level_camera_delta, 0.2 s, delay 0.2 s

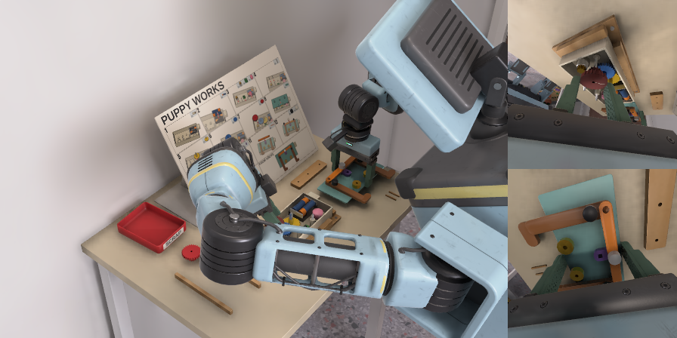R 231 1036 1263, 1 100 0, -77 1 64, 85. L 38 991 1053, 50 87 7, -16 1 99, 38. Base. Camera 1068, -1 63 78, 100 1 0

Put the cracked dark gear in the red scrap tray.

R500499500500500500490 L432488485500471500491 B500500500
